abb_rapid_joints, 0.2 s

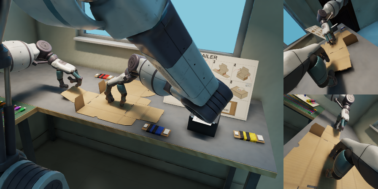R joints 43 30 -59 91 66 -56 -34, 591 6 23, 0 0 -100, 24 97 0, 50, tips 22 23 153, 30 94 155, 6 93 154. L joints 29 39 -24 78 92 -72 -79, 618 284 36, 4 -22 -97, -17 96 -22, 21, tips 27 -31 131, 25 -91 135, 8 -54 93. Torso joints 566. Base. Camera -349 -413 575, 86 26 -44, 31 -95 5
T_ROB_R: MoveAbsJ [43.5,30.0,-58.8,90.5,65.8,-56.1,-34.2], vmax, fine, tool0;
T_ROB_R: g_MoveTo 50.5;
T_ROB_R: Set_thumb [21.6,22.8,152.9];
T_ROB_R: Set_index [30.0,94.1,154.7];
T_ROB_R: Set_middle [6.1,93.2,154.2];
T_ROB_L: MoveAbsJ [28.5,38.8,-23.5,78.1,91.6,-72.4,-78.9], vmax, fine, tool0;
T_ROB_L: g_MoveTo 21.5;
T_ROB_L: Set_thumb [26.8,-30.8,131.3];
T_ROB_L: Set_index [24.8,-91.2,135.0];
T_ROB_L: Set_middle [8.4,-54.2,92.8];
Set_torso [566.4];
Set_base [0.0,0.0,0.0];

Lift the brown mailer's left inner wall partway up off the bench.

T_ROB_R: MoveAbsJ [42.9,29.7,-59.1,89.5,65.3,-55.2,-35.1], vmax, fine, tool0;
T_ROB_R: g_MoveTo 34.2;
T_ROB_R: Set_thumb [23.6,29.1,152.4];
T_ROB_R: Set_index [30.1,90.6,155.4];
T_ROB_R: Set_middle [5.9,93.1,154.3];
T_ROB_L: MoveAbsJ [28.3,37.2,-22.8,74.1,93.0,-72.1,-83.6], vmax, fine, tool0;
T_ROB_L: g_MoveTo 26.2;
T_ROB_L: Set_thumb [25.0,-26.4,133.2];
T_ROB_L: Set_index [24.8,-90.9,135.0];
T_ROB_L: Set_middle [8.7,-54.6,92.4];
Set_torso [565.2];
